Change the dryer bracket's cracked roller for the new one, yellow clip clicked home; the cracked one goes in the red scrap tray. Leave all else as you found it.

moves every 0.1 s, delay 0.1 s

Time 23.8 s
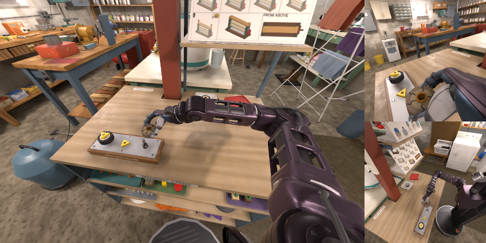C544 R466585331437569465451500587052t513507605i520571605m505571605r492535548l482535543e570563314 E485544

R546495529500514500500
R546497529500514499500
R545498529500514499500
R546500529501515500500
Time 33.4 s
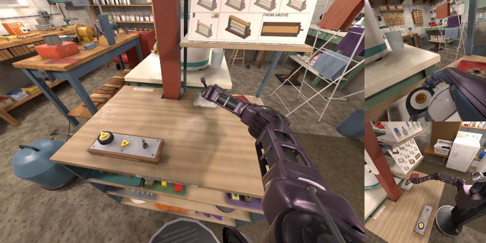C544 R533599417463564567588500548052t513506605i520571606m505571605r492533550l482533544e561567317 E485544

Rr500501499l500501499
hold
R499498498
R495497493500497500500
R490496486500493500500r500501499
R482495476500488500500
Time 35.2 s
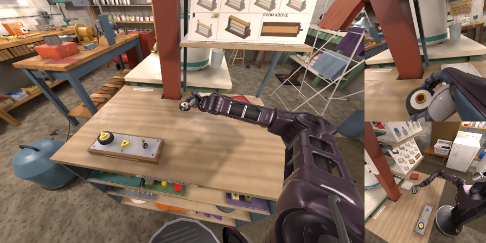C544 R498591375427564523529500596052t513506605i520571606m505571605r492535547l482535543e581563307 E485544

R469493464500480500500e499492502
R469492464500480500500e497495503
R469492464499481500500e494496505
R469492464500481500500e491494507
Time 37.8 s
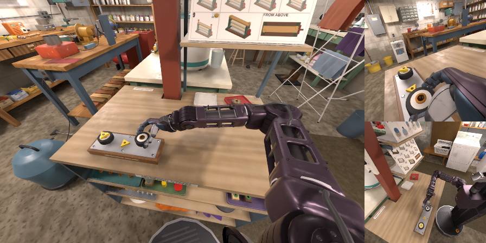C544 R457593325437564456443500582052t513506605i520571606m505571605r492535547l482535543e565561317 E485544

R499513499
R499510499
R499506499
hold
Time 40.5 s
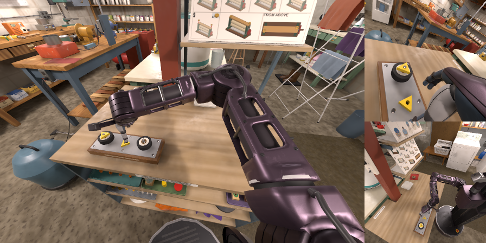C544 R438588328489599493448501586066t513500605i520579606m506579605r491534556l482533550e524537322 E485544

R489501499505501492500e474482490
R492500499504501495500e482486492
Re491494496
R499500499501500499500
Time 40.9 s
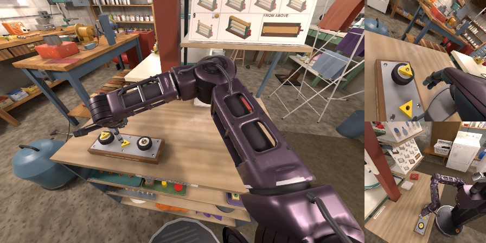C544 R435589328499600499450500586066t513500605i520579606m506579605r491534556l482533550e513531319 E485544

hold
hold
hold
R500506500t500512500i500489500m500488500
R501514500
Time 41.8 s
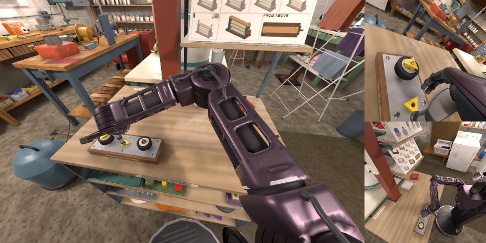C544 R435597328500600500450500587041t513512605i520567606m505565605r491534556l482533550e512535319 E485544

R500514499t500499500i500499500m500499500
R500511499t500505499i500497499m500497499r500500499l500500499
R500506499t500502500i500499500m500499500r501500500l500499500
Rm500501500r501500500
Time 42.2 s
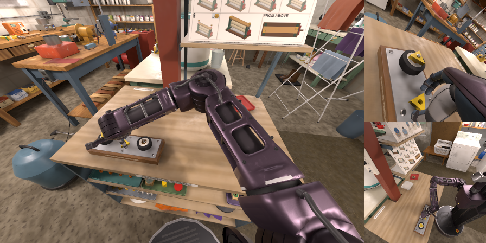C544 R435603328500600500450500587035t513515604i520563605m505562605r492534555l482533550e511539320 E485544

Ri500501500m500501500r500500501
Rr499500500
hold
Rt500506500i500495500m500495500l500501500
Ri500495500
Rt500506500
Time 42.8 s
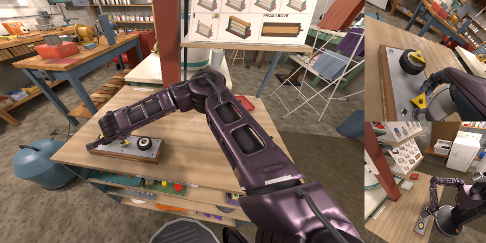C544 R435603328500600500450500587030t513518605i520561605m505561605r491534555l482533550e511539320 E485544

Rt500505500i500495500m500496500
Rt499505500m500496500
Rt499500500i500495500m500495500
Ri500501500m500498500
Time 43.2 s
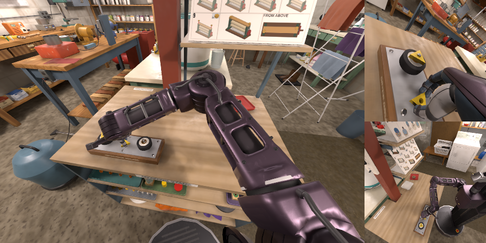C544 R435603328500600500450500587021t513522605i520556605m505557605r491534555l482533550e511539320 E485544

Rt501507498i499498499m500499499
Rt501513497i499497499m500498499r500500498l501500498
Rt501510498
Ri500496499r500500497
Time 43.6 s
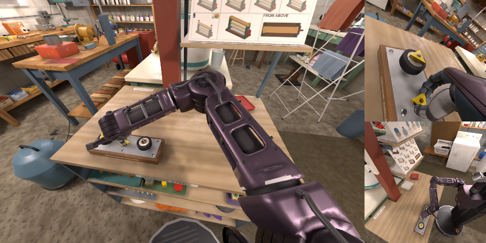C544 R435603328500600500450500587020t513524604i520556605m505557605r491534554l482533549e511539320 E485544

Ri500495499m500496499l500500498
R500496499r500500498
R500488499i499495499r500500498l500500498e501489498
R499478499t501508498m500496498r500500498l501501498
R499469498r500500498
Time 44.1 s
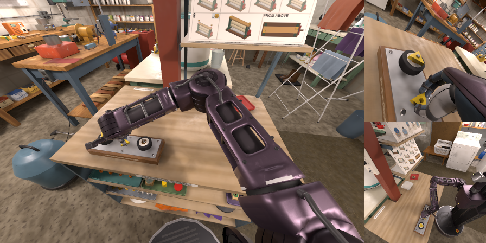C544 R435601328500600500451500587019t513524605i521555605m505556605r491533552l482533547e511538320 E485544

R505469498r500500498l500501498
R515474497t501509498r500501498
R525484497l500500498
R531494496r500501499l500501499e529488502
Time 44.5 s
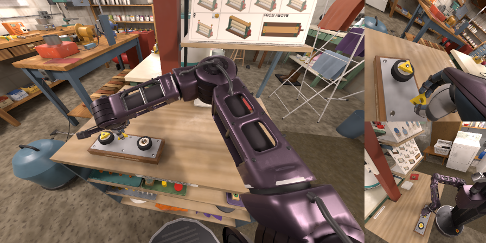C544 R437589328500600500451500587019t513524605i520555605m505556605r492534549l482534544e515531319 E485544

R534501495m500495499r500501499l500501499e529484499
R533502495t501510497i499495499r500501499e528485498
R527502495e524492499
R519502496r500501499
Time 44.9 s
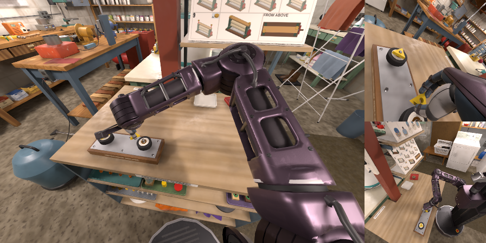C544 R451588326500600500450500587019t513524605i520555605m505556605r492535548l482535543e527525319 E485544

R512501498
R505500499
hold
hold
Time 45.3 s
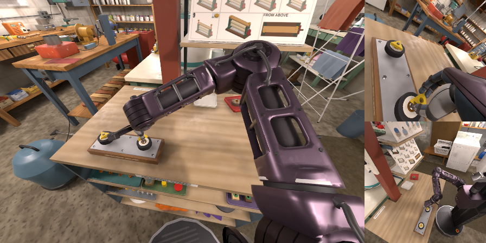C544 R457589326500600500450500587019t513525604i520555605m505556605r492536547l482535543e532525319 E485544

hold
hold
R499500499
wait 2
R500502498
R500504496
R500504497
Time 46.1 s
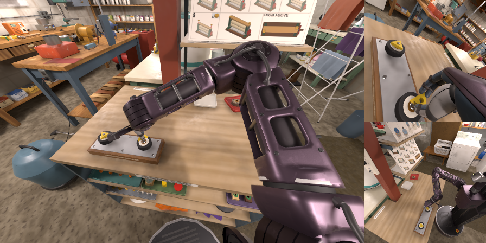C544 R457589325500600500450500587019t513525604i520555605m505556605r492536547l482535543e532525319 E485544

R500504498
R500505499
R499506499
R499506499
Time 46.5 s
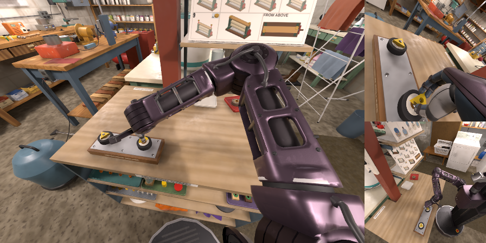C544 R457591325500600500450500587019t513525604i520555605m505556605r492536547l482535543e532526320 E485544

R499505499
R499503499
hold
hold
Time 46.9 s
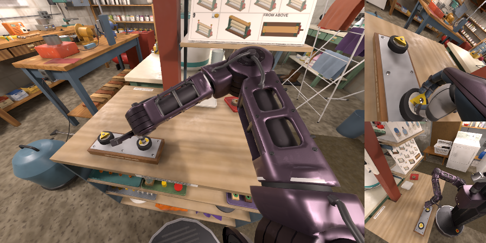C544 R457593325500600500450500587019t513524604i520555605m505556605r492536547l482535543e531527320 E485544

R499500499t501512497i499494498m500494498
R499501499t502519494i498490497m499491496
Rt502521492i498489496m499490495
Rt503522492m500489495
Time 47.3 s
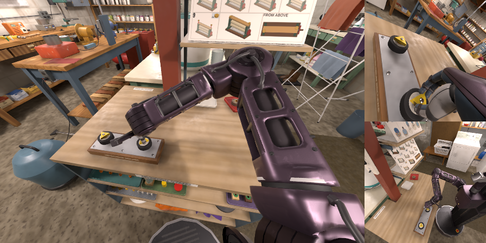C544 R457594325500600500450500587017t513525604i520554605m505555605r492536547l482535543e531528320 E485544

R499502499t502522492m500491497
R499503499t502522492
R499505499
R499508500
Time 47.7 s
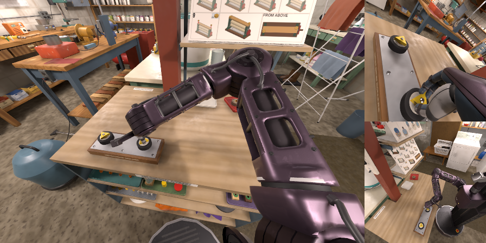C544 R457594325500600500450500587017t513525604i520554605m504555604r492536547l482535543e531528321 E485544

R500510500
R500512500
R499514500
R499514500
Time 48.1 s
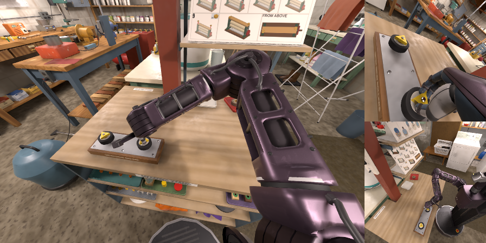C544 R457595325499600501450499587015t512526604i520554604m504554604r492536547l482535543e531529321 E485544

R499514501
R499515501
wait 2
R499512501
R499508501
R499505501
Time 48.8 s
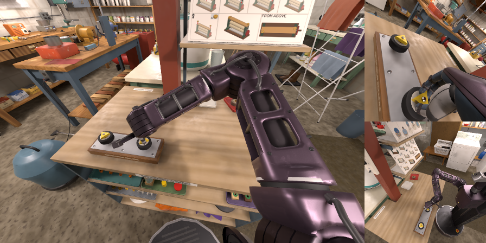C544 R456595325499600501450499587015t512526604i520554604m504554604r492536547l482535543e530529322 E485544

R499501501
R499499500e500495499
R499498500
R499497500
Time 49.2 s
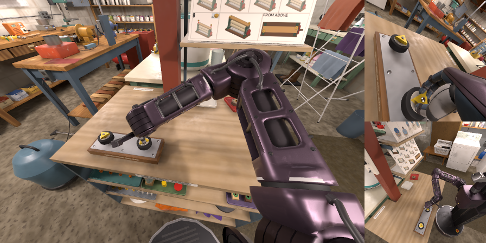C544 R457594325500600500450500587016t512526604i520554604m504554605r492536547l482535543e531528321 E485544

R499496500
Rm501490495
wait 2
R498499500t501511497i499495499m500495498
R498500500t499500500i499500500m499500500
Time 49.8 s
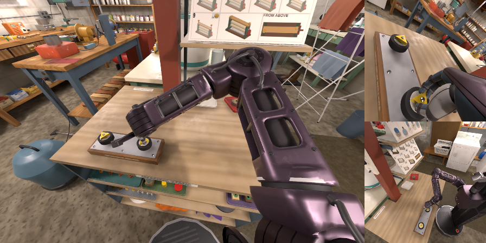C544 R457594324500600499450501587016t513526604i520554605m505555605r492536547l482535543e531528320 E485544

Rt500498500i500502500m500503500
R499500500t500497500i500504500m500505500
Rt500490500i500511500m500511500r500500501l500500501
R499497499t500477500i501524500m501522500r500497503l501498504
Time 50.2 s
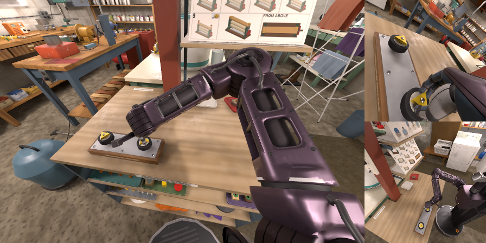C544 R457594325500600500450500587023t512522604i520557605m504558605r492536547l482535543e531528320 E485544

R500490499499500502500t500480500i500517500m501516500r500498505l500499503
R501481500498499504500t500489500r500499503l500498504
R504474501496499508500r500500502l500499503
R507470502493499511500r500500502l501499503
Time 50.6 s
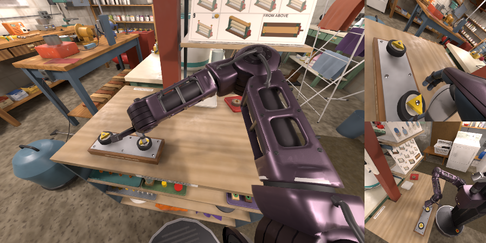C544 R457589325496600498450500586061t512502605i520576605m505576605r492534551l482533547e534526320 E485544

R512474504492498513500
R515480505491498515500r500500502e544507494
R517486506490498516500r500500502l500500501
R517488507490498516500
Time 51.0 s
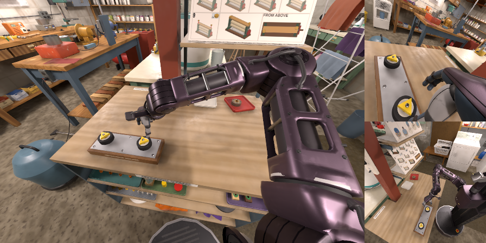C544 R462579327477596486448500585061t512503605i520576605m505576605r492534554l482533549e549527318 E485544

R517490507490498515500
R517491506490498515500r500500501
R516490506490498516500
R516490507490498515500
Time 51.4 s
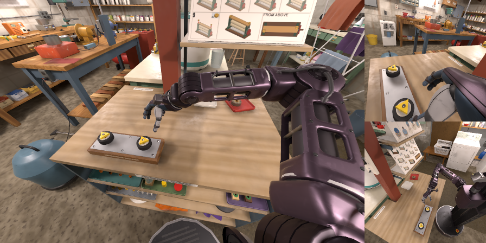C544 R468574329457586472445500584061t512503605i520576605m505576605r492534555l482533550e566534314 E485544

R515491506491499513500
R512493505493499511500
R508495503495499508500
R505497502497499506500
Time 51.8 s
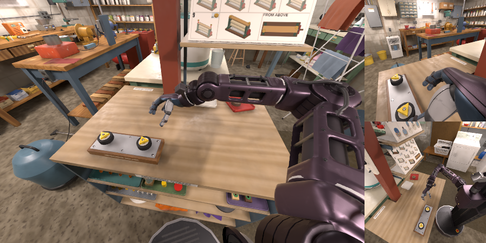C544 R474570331443573461444500583061t512503605i520576605m505576605r492534555l482533550e576541310 E485544

R502498500498500503500
hold
R499500499
hold
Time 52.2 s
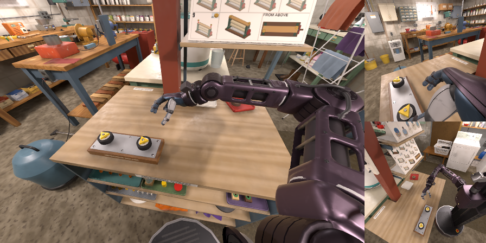C544 R475570332440569459444500583061t512503605i520576605m505576605r492534555l482533550e578543309 E485544

hold
hold
hold
hold
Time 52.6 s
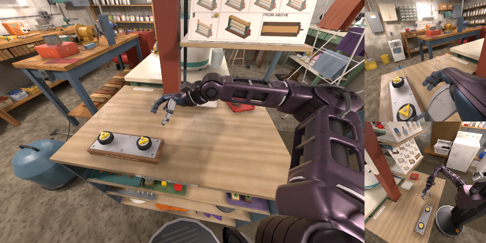C544 R475570332441569459444500583061t512503605i520576605m505576605r492534555l482533550e578543309 E485544

hold
hold
hold
hold
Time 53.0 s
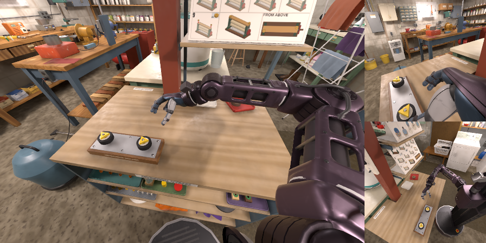C544 R475570332441569459444500583061t512503605i520576605m505576605r492534555l482533550e578543309 E485544

done
